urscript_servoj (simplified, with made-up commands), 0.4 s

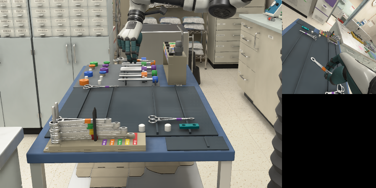R joints 24 64 59 92 -90 -76, 388 -605 143, 0 0 -100, 64 77 0, 6, tips 16 36 124, 23 57 125, 7 57 126, -10 43 56, -22 42 51. Torso joints 425. Base. Camera 794 636 426, -31 -90 -31, -94 33 -1
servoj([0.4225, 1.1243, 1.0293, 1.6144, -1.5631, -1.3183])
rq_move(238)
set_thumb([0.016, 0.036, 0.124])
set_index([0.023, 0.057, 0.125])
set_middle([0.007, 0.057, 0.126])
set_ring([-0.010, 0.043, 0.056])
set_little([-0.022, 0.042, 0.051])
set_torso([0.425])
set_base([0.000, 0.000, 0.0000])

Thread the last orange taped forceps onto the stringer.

servoj([0.4209, 1.1249, 1.0325, 1.6144, -1.5629, -1.3160])
rq_move(255)
set_thumb([0.017, 0.052, 0.118])
set_index([0.023, 0.050, 0.122])
set_middle([0.006, 0.048, 0.121])
set_little([-0.021, 0.041, 0.052])
set_base([0.000, 0.001, 0.2001])
